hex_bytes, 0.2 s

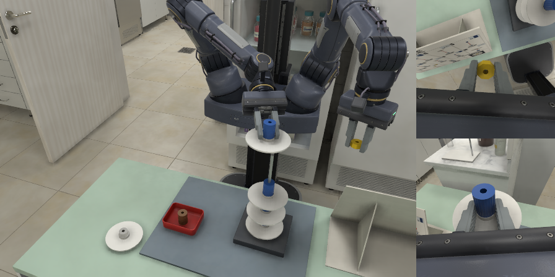R 142 459 691, 2 38 -93, -100 0 -2, 29. L 348 468 653, 0 100 0, -72 0 69, 25. Base. Camera 824, -1 56 83, 100 2 0

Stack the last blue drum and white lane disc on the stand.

7AB77D84E800800800FFF7FE7FC801800800800FFF800800800
